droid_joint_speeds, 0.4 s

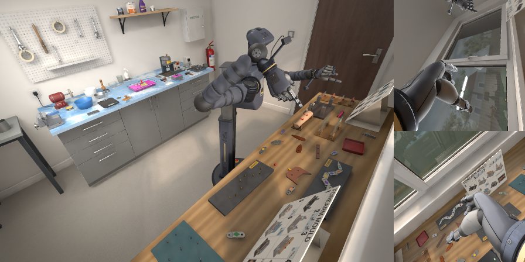R joints 75 118 -24 115 107 -91 103, 315 -477 488, 61 47 -64, 30 -88 -36, 72, tips 15 -12 123, 15 105 124, 6 44 75, -10 41 66, -21 39 60. L joints 45 52 -42 124 -41 4 56, 529 62 380, 86 -50 -3, 39 70 -60, 72, tips 15 12 123, 15 -106 124, 6 -44 75, -10 -40 66, -21 -39 60. Torso joints 731. Base. Camera 286 -1259 824, -40 72 -56, 90 43 -9

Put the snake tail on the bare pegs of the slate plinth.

[0.00, 0.00, 0.00, 0.00, 0.00, 0.00, 0.00, 0.26, 0.000, 0.000, 0.000, 0.000, 0.000, 0.000, 0.000, 0.000, 0.000, 0.000, 0.000, 0.000, 0.000, 0.000, 0.000, -0.57, 0.31, 0.30, 0.12, 1.05, -1.08, 1.22, 0.26, 0.000, 0.000, 0.000, 0.000, 0.000, 0.000, 0.000, 0.000, 0.000, 0.000, 0.000, 0.000, 0.000, 0.000, 0.000, 0.000, 0.000, 0.000, 0.000]
